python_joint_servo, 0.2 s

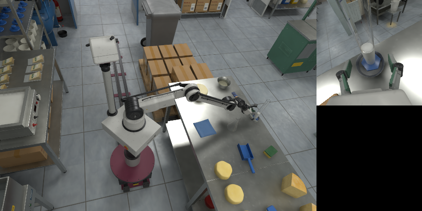R joints 39 76 117 -28 40 -145, 833 -741 904, 40 -71 -57, -87 -49 0, 106. Torso joints 348. Base. Camera -623 -642 2308, 53 35 -78, 63 -77 8
arm.servo_j([0.676, 1.318, 2.043, -0.484, 0.706, -2.536])
arm.gripper.move(0.106)
torso.move(0.348)
base.move(0.000, 0.000, 0.000)

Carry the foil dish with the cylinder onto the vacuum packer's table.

arm.servo_j([0.680, 1.356, 2.030, -0.481, 0.702, -2.541])
